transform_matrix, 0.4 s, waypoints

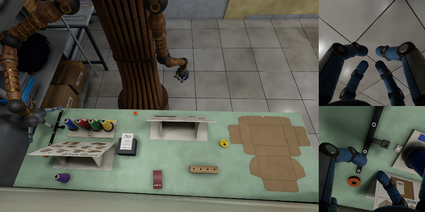R 577 -547 879, 0 0 -100, 42 91 0, 33, tips 0 -26 163, 143 0 160, 0 26 163, -146 0 158. L -178 441 426, 0 0 -100, 0 -100 0, 30, tips 0 24 178, 25 0 179, 0 -25 179, -25 0 179. Base. Camera 973 334 1975, -46 -7 -89, -6 100 -5
right matrix: -0.908 0.419 -0.004 0.577 0.419 0.908 0.003 -0.547 0.005 0.001 -1.000 0.879; gripper: 0.033; thumb: 0.000 -0.026 0.163; index: 0.143 0.000 0.160; middle: 0.000 0.026 0.163; ring: -0.146 0.000 0.158
left matrix: 1.000 0.000 -0.002 -0.178 0.000 -1.000 0.000 0.441 -0.002 0.000 -1.000 0.426; gripper: 0.030; thumb: 0.000 0.024 0.178; index: 0.025 0.000 0.179; middle: 0.000 -0.025 0.179; ring: -0.025 0.000 0.179
base: 0.000 0.000 0.000

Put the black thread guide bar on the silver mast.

right matrix: -0.979 0.204 0.000 0.581 0.204 0.979 -0.001 -0.564 0.000 -0.001 -1.000 0.796; gripper: 0.032; thumb: 0.000 -0.027 0.163; index: 0.146 0.000 0.158; middle: 0.000 0.025 0.163; ring: -0.146 0.000 0.157
left thumb: 0.000 0.025 0.178
